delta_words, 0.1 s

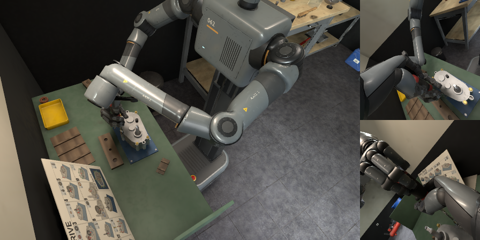R -155 722 497, 84 1 -55, -55 0 -84, 4, tips 17 36 124, 24 57 125, 6 57 125, -14 57 121. L -175 666 510, 0 100 0, 19 0 -98, 21, tips 18 -28 123, 25 -63 124, 6 -67 125, -13 -41 58. Base. Camera 1807, 8 82 57, 99 -10 0

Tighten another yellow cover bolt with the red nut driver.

R left 1 close 1t500500500i500500500m500500500r500500500 L right 0 tipaway 0 close 2t500499499i500500501m500500500r500500501 B500500500
